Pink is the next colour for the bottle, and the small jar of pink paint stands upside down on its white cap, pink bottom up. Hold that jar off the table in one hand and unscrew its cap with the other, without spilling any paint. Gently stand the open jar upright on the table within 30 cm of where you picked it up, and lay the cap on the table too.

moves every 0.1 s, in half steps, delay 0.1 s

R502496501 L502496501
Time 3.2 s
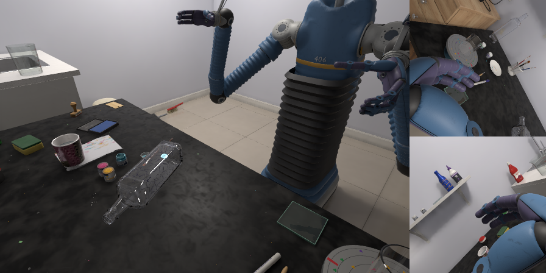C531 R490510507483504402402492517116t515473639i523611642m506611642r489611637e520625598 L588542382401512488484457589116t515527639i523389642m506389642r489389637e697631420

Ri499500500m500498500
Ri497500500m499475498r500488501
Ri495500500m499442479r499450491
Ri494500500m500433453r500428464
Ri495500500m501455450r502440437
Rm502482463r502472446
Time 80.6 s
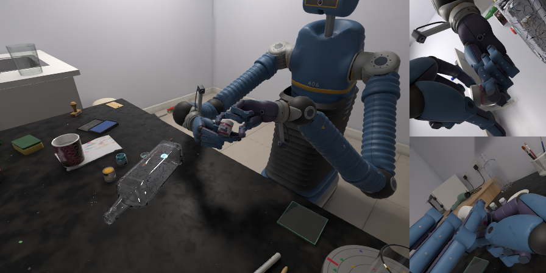C531 R519576379591505459459492409000t516542642i515554642m506535571r491533563e511621533 L516567373439497421578512439035t516491644i515416641m506466579r491469569e659645409

Rt499505499i501490497m500500501 Li500505501
Rt499504499i501492497m500501499r500501498 Lm500500501
Rt499506499m500501498r500501497
Rt499506499i501492497m501501497r500501497
Rt499507499r500501498
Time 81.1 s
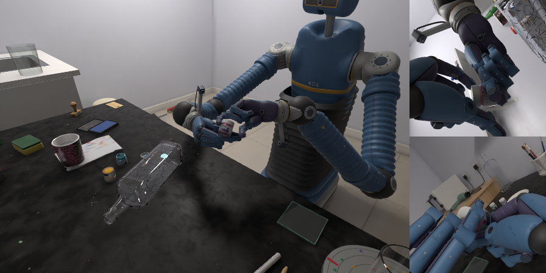C531 R519576379591505459459492409000t516542643i515553642m506536570r491534561e511621533 L516567373439497421578512439033t516491644i515420642m506466580r491468570e659645409

hold
Rm500501498r500500499
Rr500500499
hold
Li500501499
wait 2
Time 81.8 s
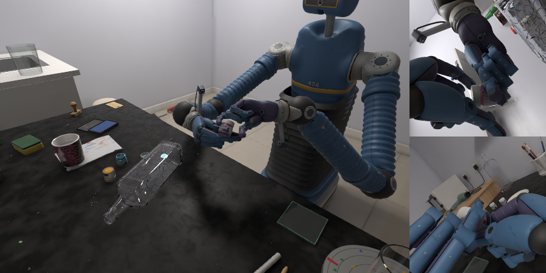C531 R519576379591505459459492409000t516542643i515553642m506536569r491535559e511621533 L516567373439497421578512439033t516491644i515420642m506466580r491468570e659645409

Li500501500
hold
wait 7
Li501501501
hold
hold
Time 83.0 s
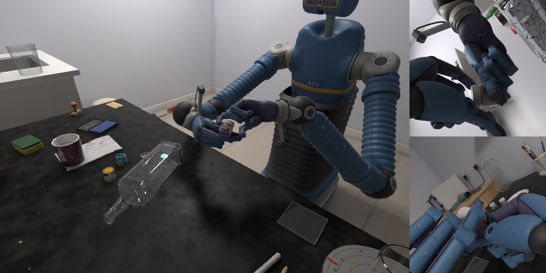C531 R519576379591505459459492409000t516542643i515553642m506536569r491535559e511621533 L516567373439497421578512439033t516491644i515420642m506466580r491468570e659645409

Li500501500
hold
hold
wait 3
Li500501499
hold
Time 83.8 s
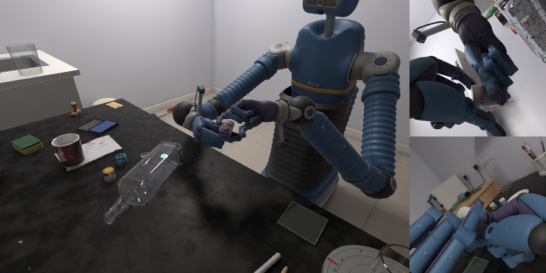C531 R519576379591505459459492409000t516542643i515553642m506536569r491535559e511621533 L516567373439497421578512439033t516491644i515420643m506466580r491468570e659645409

hold
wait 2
Li500501500
Li499501500
hold
hold
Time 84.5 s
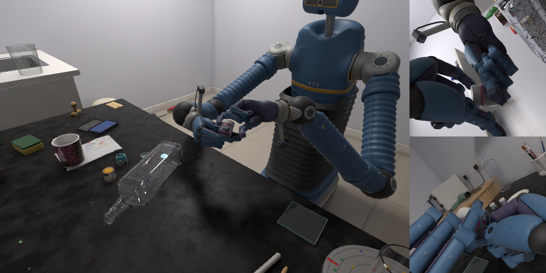C531 R519576379591505459459492409000t516542642i515553642m506536569r491535559e511621533 L516567373439497421578512439032t516491644i515421642m506466580r491468570e659645409

L498494503
L497492505502500497500i501500500
L500490509507498492500
Rt499504500 L502490513511498488500
Rt499507499 L500490516516498484500i500501500
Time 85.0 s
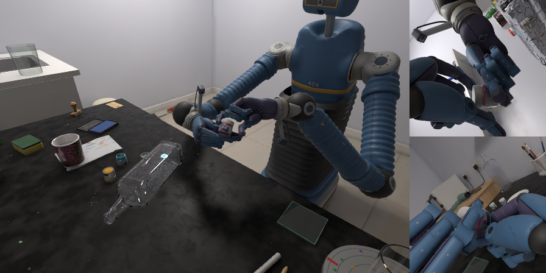C531 R519576379591505459459492409000t516542643i515553642m506536569r491535559e511621533 L515567374439502421579511440032t516491644i515421642m506466580r491468570e657644408

L500490516518498480500
Rt499505500 L501490519520498477500
Rt500507499 L503490520521498475500i500501500e463468493
Rt499505499 L504490518521498475500
L504492518522496478500i500502500
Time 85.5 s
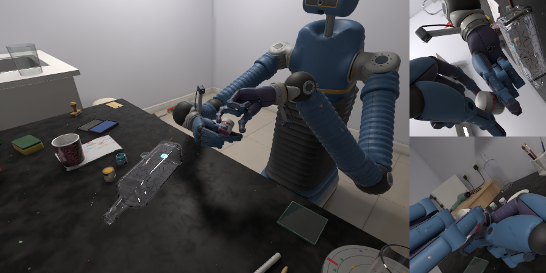C531 R519576379591505459459492409000t516542643i515552642m506536569r491535559e511621533 L516567379443527422582505442032t516491644i515422642m506466580r491468570e650637406

L504492514519496479500i500502500
L505492512515498481500i500503500
L504492509512498486500i500503500
L502496508508500493500
L503494504504500497500
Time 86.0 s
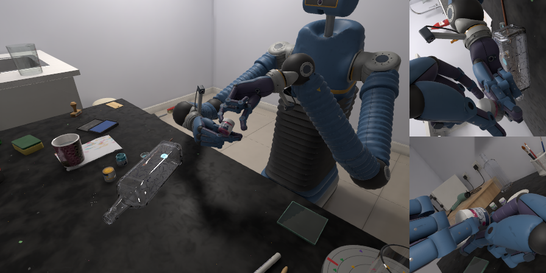C531 R519576379591505459459492409000t516541643i515552642m506536569r491535559e511621533 L517567382451547426583500445030t516491644i515426642m506466580r491468570e643628404

hold
hold
hold
hold
L499498502
L498498499
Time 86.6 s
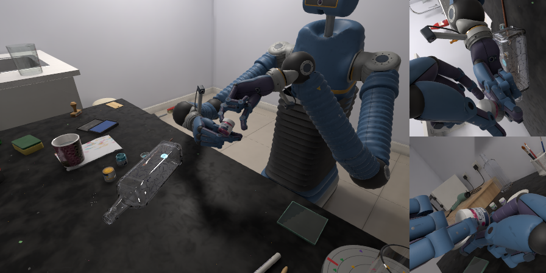C531 R519576379591505459459492409000t516541643i515552642m506536569r491535559e511621533 L517567382451548427583500445030t516491644i515426642m506466580r491468570e642628403

hold
hold
Rt499507499
hold
Rt499505500 L499496502501500498500
L495490502507502495500
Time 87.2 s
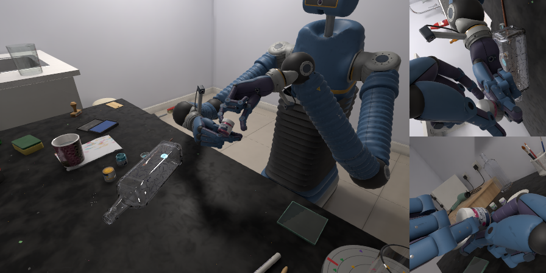C531 R519576379591505459459492409000t516541643i515552642m506536569r491535559e511621533 L517567381452548427583500445030t516491644i515426642m506466580r491468570e642628403

Rt499507499 L488486500515504490500
Rt499505499 L488486498516506488500
L490490497515504490500
L495494497511502492500
L497496501506502497500
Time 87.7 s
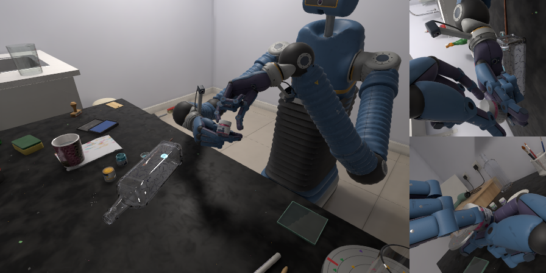C531 R519576379591505459459492409000t516541643i515552642m506536569r491535559e511621533 L514566381454560435581500442030t516491644i515426642m506466580r491468570e637622403

L499496502
hold
hold
Lt499498500i500502500
Lt499496500i500504500
Lt499496500i500504500
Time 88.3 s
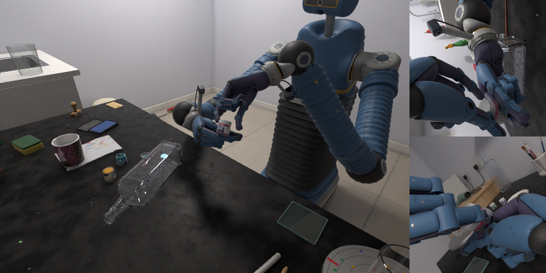C531 R519576379591505459459492409000t516541643i515552642m506536569r491535559e511621533 L514566381454562436581500441029t516490644i515427642m506466580r491468570e636620403

Lt499495500i500504500
Lt499495500i500504500
Lt499495500i500504500
Lt498495500i500505500
Lt498495500i500505500
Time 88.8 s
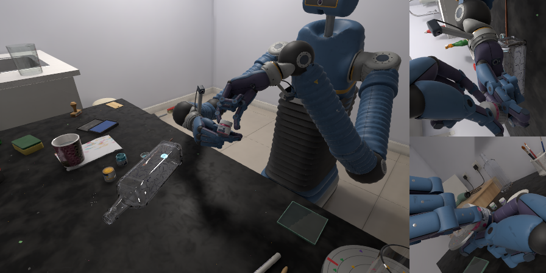C531 R519576379591505459459492409000t516541643i515552642m506536569r491535559e511621533 L514566381454562436581500441020t516484644i515433642m506465580r491468570e636620403

Lt499495500i500499500
Lt499496500i500503499
Lt500492500i501509497m501501498r500500498
Lt499488501i501515496m501500496r500500496
Lt499486501i501514496
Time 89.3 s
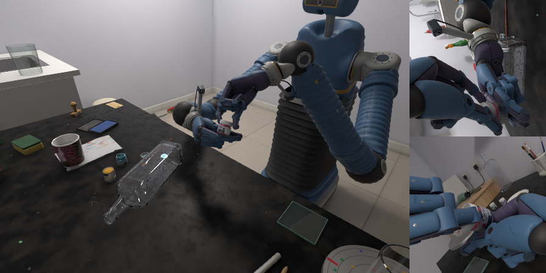C531 R519576379591505459459492409000t516541643i515552642m506536569r491535559e511621533 L514566381454562436581500441016t516481644i515435642m506464579r491468570e636620403

Lt499485501i501514496m500500496r500499496
Lt499486500m500500496r500499496
Li502515495
Lt499486500i502516495m500500496r500499497
Lr500499497
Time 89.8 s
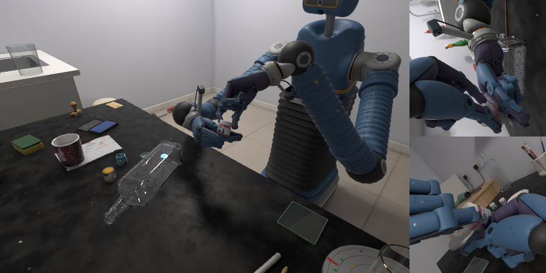C531 R519576379591505459459492409000t516541643i515552642m506536569r491535559e511621533 L514566381454562436581500441013t516479645i515437642m506464576r491467563e636620403

Lt500485500m501500496r500499497
Lt500491500i501511497m500500498r500500499
Lt500498500i500503499m500500501r500500501
Lt500501500i500499500r500501502
hold
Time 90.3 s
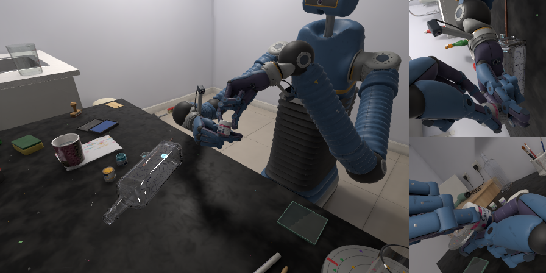C531 R519576379591505459459492409000t516541643i515552642m506536569r491535559e511621533 L514566381454562436581500441014t516479645i515436642m506464574r491466560e636620403

Lt499501500r500500501
Lt499501500i500500499
Lt499504500i500497499
Lt499509499i500492499m500501502r500501503
Lt499513498i500489500r500502506
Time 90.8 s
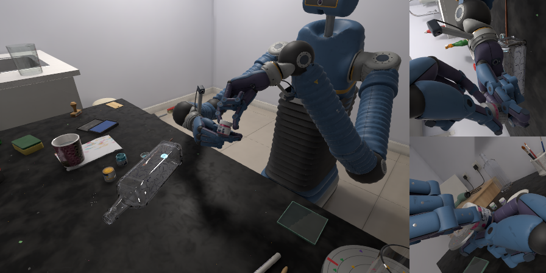C531 R519576379591505459459492409000t516541643i515552642m506536569r491535559e511621533 L514566381454562436581500441018t516482645i515434642m506464575r491467562e636620403

Lt499509499i500493501m501500502r500501506
Lm501500503r500500505
Lr500500503
L502496501502500497500
L499494497509502491500m500501502
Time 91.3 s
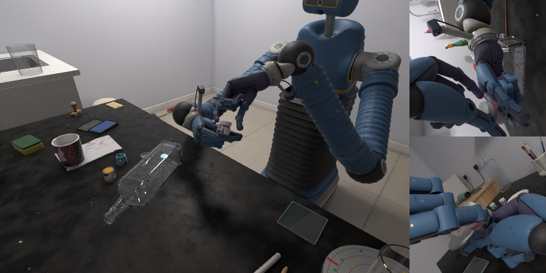C531 R519576379591505459459492409000t516541643i515552642m506536569r491535559e511621533 L514566381454562436581500441034t516493644i515424642m507465578r491468570e636620403

L496490495517502486500
L495488493523502483500
L496488491526502482500
L498488492524502481500
L496490495520502484500
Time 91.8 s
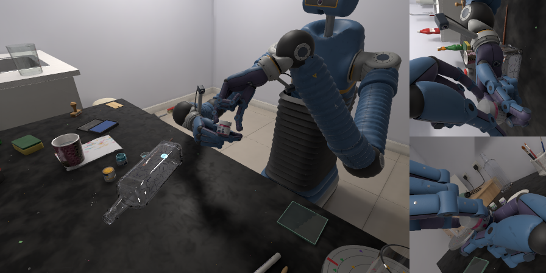C531 R519576379591505459459492409000t516541643i515552642m506536569r491535559e511621533 L513566379461576448580500440034t516494644i515424642m507465579r491468570e630612402

L497492496516500488500
L499494497509500491500
hold
hold
L498496503499494497500t499501500i500501500
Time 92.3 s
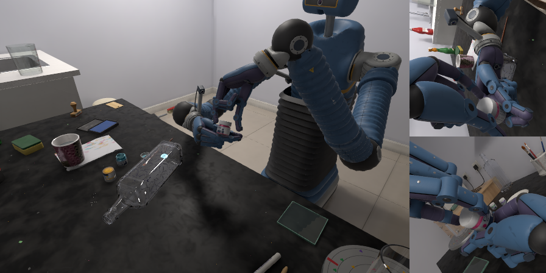C531 R519576379591505459459492409000t516541643i515552642m506536569r491535559e511621533 L513565379469586459579499439034t516494644i515424642m507465579r491468570e626606402

L494496506498490495500t499498500i500502500
L493494508498492495500t499497500i500505499m500501500r500500499
L494494506498494495500t499501500i500502500m500501502r500500501
Lt499498500r500500501
hold
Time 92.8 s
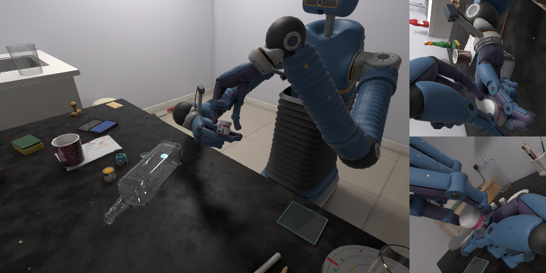C531 R519576379591505459459492409000t516541643i515552642m506536569r491535559e511621533 L512565379475587457583496444032t516493644i515428642m506465579r491468570e624604402

L502498501m500500501
Lt499499500i500504500r500500499
Lt499496500i500506500
Li500506500
Lt499496500i500506500
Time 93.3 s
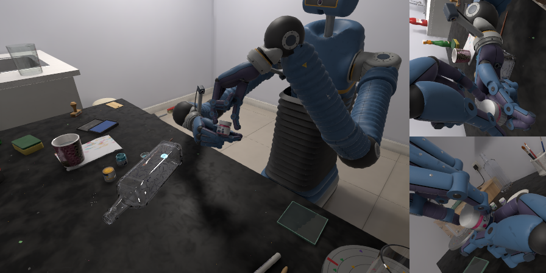C531 R519576379591505459459492409000t516541643i515552642m506536569r491535559e511621533 L512565379476587456583495444029t516492644i515430642m506465579r491468570e624603402

Lt499495500i500506500
Lt499495500i500506499
Lt499495500i500503499
Li501505499
Lt499490501i501512496m500501498r500500498
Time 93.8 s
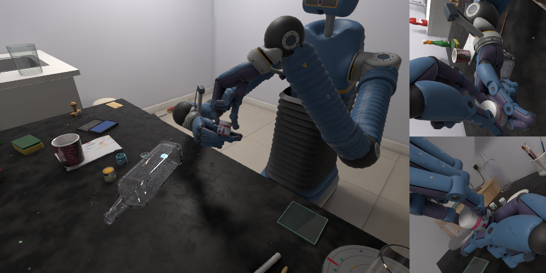C531 R519576379591505459459492409000t516541643i515552642m506536569r491535559e511621533 L512565379476587456583495444022t516488644i515437642m506464579r491468570e624603402

Lt499483501i502518493m500500496r500500496
Lt500480501i502519493
Rt500506499i502491497 Lt500480501m500500496r500499496
Rt500508499i502490496m501501498 Lm501500496r500499496
Rt500510499i502488496r500501499
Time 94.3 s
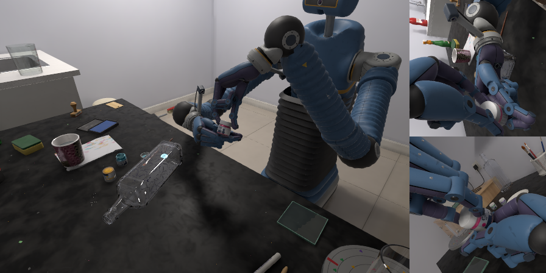C531 R519576379591505459459492409000t516541643i515552642m506536569r491535559e511621533 L512565379476587456583495444020t515486644i515439642m506464576r491468566e624603402

Rt500511499i502487495 Lm500500496r500499497
Rt500513498i502485494 Lm500500496r500499497
Rt500514498i502483493
Rm500501497 L502494501m500500496r500499497
Rt500516497i502484493 L503486504e502494497
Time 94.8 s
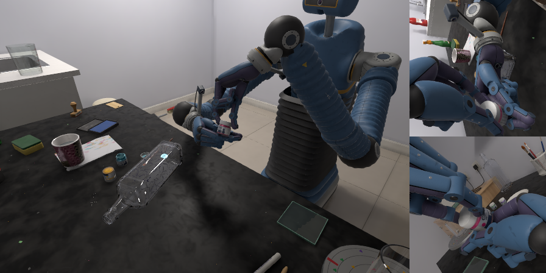C531 R519577379591504459459492409000t517542643i515552642m507536568r491536558e511621533 L512565379476587456583495444020t515486645i515439642m506463573r491466560e624603402

Rt500514498 L503480506503500499500e503482490
Rt499509499i501489495 L504474509508498498500t501482501m501500497r500498499e501472489
R500496504t499505500i501492496m500500499r500499501 L503474511514498492500e491468495
R497496510t499488502i501506499m500498503r500497505 L501478510522498489500e485464498
R493496517t499470501i500521500m500499509r500498506 L499486511526498487500m500500497e490460494
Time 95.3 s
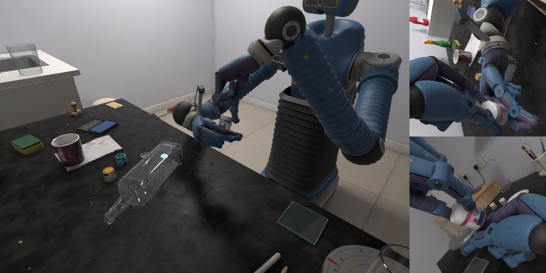C531 R519576379591505459459492409000t516541643i515552642m506536568r491536558e510621533 L512561381479590461583496445019t516485645i515439642m507463569r491464558e624597400

R490494522499500502500t499464500i500526501m501499507r500497509 L497486510527498485500e490458497
R489492524m501500505r500498508 L499488511527496485500e488464500
R488494525501498503500m501500503 L499494513527496488500e492470498
R488496525t498496499m500500503 L499498513525498489500e494476499
R488494525m500500503 L499502513523498488500e493480501
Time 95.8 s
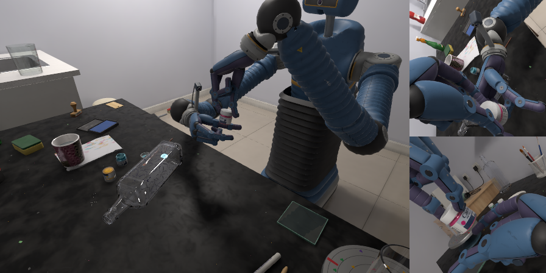C531 R516576384591506459460491409035t517505644i515578642m507533576r491531570e508622537 L512559385492598484585499447019t516485645i515439642m507462567r491464558e622587399

R490492522499500502500 L499500513519498490500e496482500
R492494518m500500503 L500500509516498493500e499486497
R495494513 L502498505509498496500e501490498
R498498508m500501502
Rm500501502
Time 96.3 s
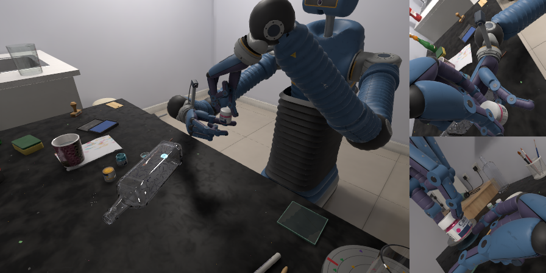C531 R514576389591507459460491409037t516504643i515578642m506533578r491531570e506622541 L512561388500600500585500448019t516485645i515439642m507462567r491464558e622583398

hold
hold
hold
hold
Li502517495
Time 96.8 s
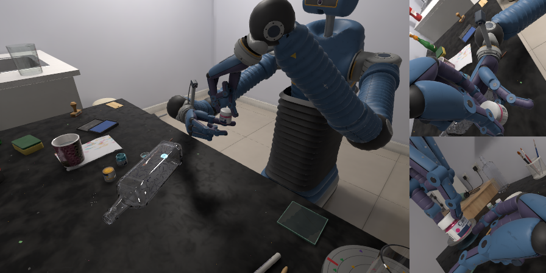C531 R513575390591507459460491409037t516504643i515578642m506534579r491531570e506622542 L512561388500600500585500448019t516485645i515439642m507462567r491464558e622583398

hold
hold
hold
R502482501503500504500
R503470504505500507500
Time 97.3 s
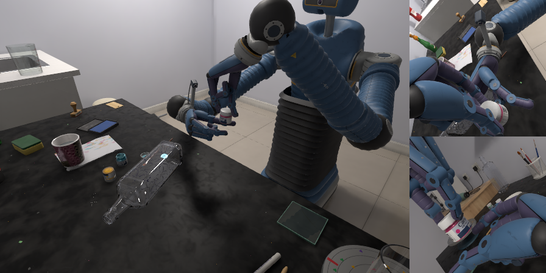C531 R513575390591507459460491409037t516504643i515578642m506534579r491531570e506622542 L512561388500600500585500448019t516485645i516438643m507462567r491464558e622583398

R506462506506500510500
R509466505506500510500
R513476505
R512488507
R509496505
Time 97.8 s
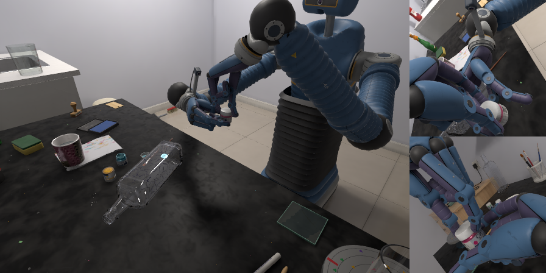C531 R515569391590515460461492408037t516504643i515578642m506534579r491531570e502615542 L512561388500600500585500448019t516485645i516438643m507462567r491464558e622583398

R505496503
hold
Rt499502500i500498500
Rt499505501i500494500
hold
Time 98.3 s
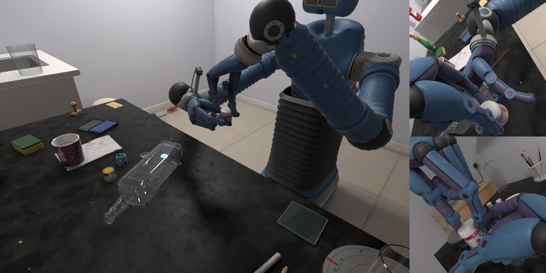C531 R516569391590515460461492408036t516505644i515577643m506534579r491531570e502615543 L512561388500600500585500448019t516485645i516438643m507462567r491464558e622583398

Rt499505501i500494500
Rt499504500i500494500
Ri500494500
Rt499503500i500499500 Lt501483500i501518493
Rt499504500
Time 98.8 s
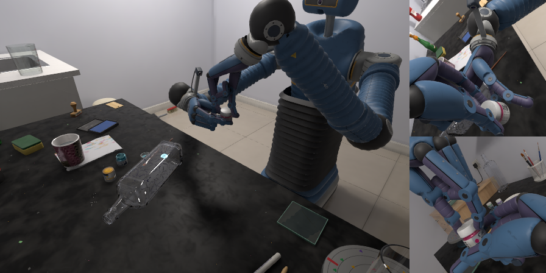C531 R516569391590515460461492408027t516510644i515568643m506535579r491531570e502615543 L512561388500600500585500448019t516485645i516438643m507462567r491464558e622583398

Rt499504500
Rt499504500
Rt499505500
Rt499505500
Rt499505500
Rt499505500
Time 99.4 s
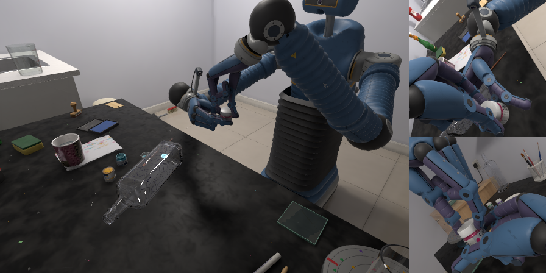C531 R516569391590515460461492408023t516515644i515570643m506536579r491531570e502615543 L512561388500600500585500448019t517485644i514438643m507462567r491464558e622583398

Rt498505500
Rt498505500
Rt499505500
Rt499505500
Rt499501500
Rt499506501i501491498m500499500r500500499 Lt499484501
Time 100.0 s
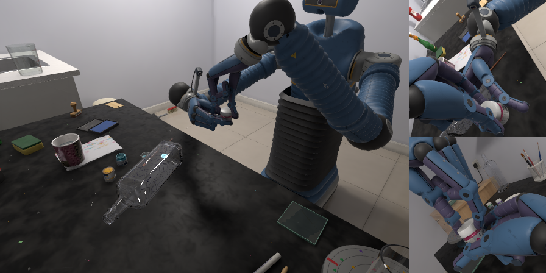C531 R516569391590515460461492408018t516520644i515570643m506536580r491531570e502615543 L512561388500600500585500448019t517485644i514438643m507462567r491464558e622583398

Rt499514500i501484495m501499497r500500496
Rt500520500i502480494m501500496
Rr500500496
Rt499517499i502481494m500500496r500501496
R502496501
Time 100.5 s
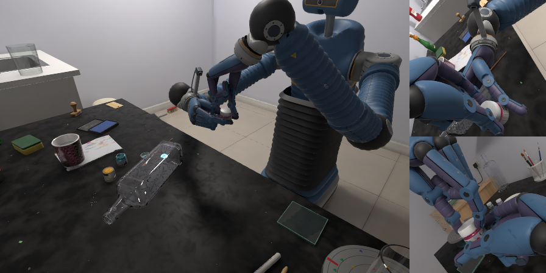C531 R516569391590515460461492408012t517525646i515567642m506536578r491532565e502615543 L512561388500600500585500448019t516485645i514438643m507462567r491464558e622583398

Rm500500496r500501497
Rm500500496r500501497
R502496501
Ri501482494m501500496r500501497
hold
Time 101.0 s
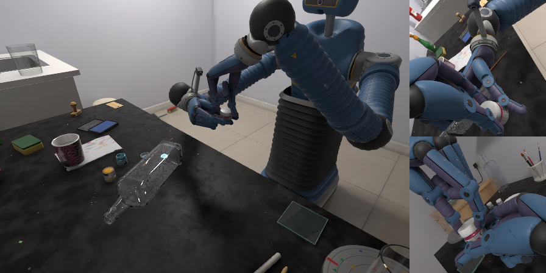C531 R516569391590515460461492408013t515525645i515567642m506537574r491533560e502615543 L512561388500600500585500448019t516485645i514439642m507462567r491464558e622583398

Ri502482495m501500496r500502498
Lt499488501i502513496
Lt500496501i501504499
Lt500501500i500499500
hold
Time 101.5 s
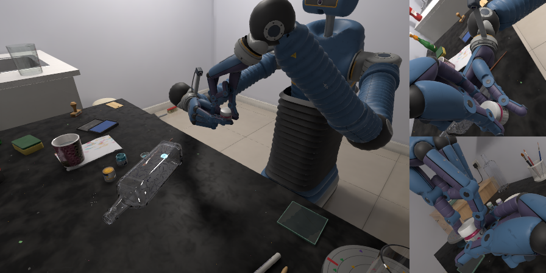C531 R516569391590514460460492408013t516525645i516568642m507537573r491535558e502615543 L512561388500600500585500448020t516486645i514438643m507463567r491464558e622583398

hold
Lt500501500i500500499
Lt500503500i500498500
Lt499507499i500492499m500502503r500502504
Lt499509499i501488500m500501504r500504507
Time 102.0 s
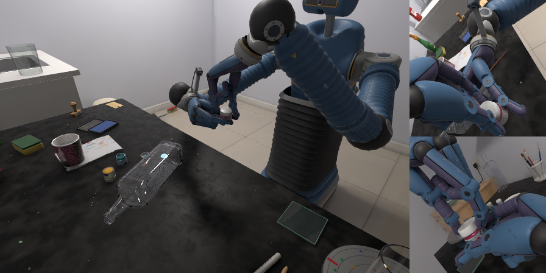C531 R516569391590515460461492408012t516525645i516568642m507537573r491535558e502615543 L512561388500600500585500448025t517489645i514435642m507463566r491464558e622583398

Lt499505499i501491500m500502509r500504508
Lt499501500m500500506r500501507
Rt501514499m500500496 Lt499498500m500499505r500501505
L503492502t499499500i500498500m500500503r500500504
L503478502501502503500m500500503
